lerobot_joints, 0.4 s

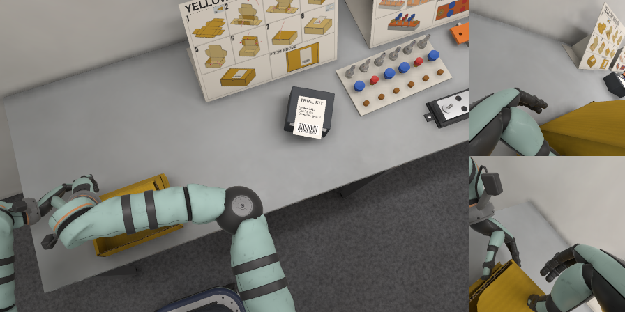R joints 93 27 -64 92 94 -113 114, 517 40 1051, -8 0 -100, 100 3 -8, 31, tips 14 18 104, 17 61 105, 4 61 105. L joints 45 26 -12 73 113 -93 69, 546 87 944, -47 -84 -29, -82 29 49, 81, tips 12 12 103, 18 -88 105, 3 -90 105. Torso joints 259. Base. Camera 271 -212 1932, 26 -9 -96, -32 -95 0
{"right_j1.pos": 92.6, "right_j2.pos": 27.4, "right_j3.pos": -63.9, "right_j4.pos": 91.7, "right_j5.pos": 94.4, "right_j6.pos": -112.7, "right_j7.pos": 114.4, "right_grip.pos": 38, "right_thumb_x.pos": 13.5, "right_thumb_y.pos": 17.8, "right_thumb_z.pos": 103.9, "right_index_x.pos": 17.5, "right_index_y.pos": 61.0, "right_index_z.pos": 105.2, "right_middle_x.pos": 3.6, "right_middle_y.pos": 60.7, "right_middle_z.pos": 105.2, "left_j1.pos": 44.7, "left_j2.pos": 25.9, "left_j3.pos": -12.4, "left_j4.pos": 73.0, "left_j5.pos": 112.6, "left_j6.pos": -93.3, "left_j7.pos": 69.4, "left_grip.pos": 100, "left_thumb_x.pos": 11.9, "left_thumb_y.pos": 11.7, "left_thumb_z.pos": 102.7, "left_index_x.pos": 17.6, "left_index_y.pos": -87.7, "left_index_z.pos": 104.7, "left_middle_x.pos": 3.1, "left_middle_y.pos": -89.7, "left_middle_z.pos": 104.9, "t1.pos": 259.2, "forward.pos": 0.0, "left.pos": 0.0, "turn_left.pos": 0.0}

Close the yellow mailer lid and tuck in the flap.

{"right_j1.pos": 88.7, "right_j2.pos": 28.9, "right_j3.pos": -72.2, "right_j4.pos": 111.2, "right_j5.pos": 78.0, "right_j6.pos": -118.9, "right_j7.pos": 134.8, "right_grip.pos": 35, "right_thumb_x.pos": 11.3, "right_thumb_y.pos": 20.0, "right_thumb_z.pos": 103.8, "right_index_x.pos": 17.4, "right_index_y.pos": 61.1, "right_index_z.pos": 105.2, "right_middle_x.pos": 3.6, "right_middle_y.pos": 60.0, "right_middle_z.pos": 104.4, "left_j1.pos": 41.4, "left_j2.pos": 25.3, "left_j3.pos": -12.5, "left_j4.pos": 74.9, "left_j5.pos": 111.2, "left_j6.pos": -92.0, "left_j7.pos": 67.9, "left_grip.pos": 100, "left_thumb_x.pos": 12.9, "left_thumb_y.pos": 9.7, "left_thumb_z.pos": 103.7, "left_index_x.pos": 17.7, "left_index_y.pos": -89.1, "left_index_z.pos": 104.6, "left_middle_x.pos": 3.1, "left_middle_y.pos": -90.4, "left_middle_z.pos": 105.1, "t1.pos": 260.4, "forward.pos": 0.1, "left.pos": 0.0, "turn_left.pos": 0.0}
